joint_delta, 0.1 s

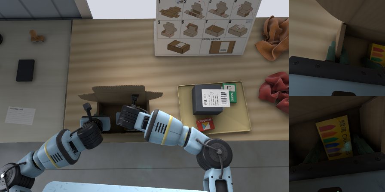R joints 111 8 -87 78 72 -86 70, 565 10 19, 14 0 -99, 1 -100 0, 83. L joints 91 34 -67 109 37 -90 65, 586 149 34, 53 2 -84, 2 -100 -1, 9. Torso joints 344. Base. Camera 390 -44 1023, 27 0 -96, -1 -100 0

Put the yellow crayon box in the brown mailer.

R500500500500500500500502 L501499498498499498499497 B500500500
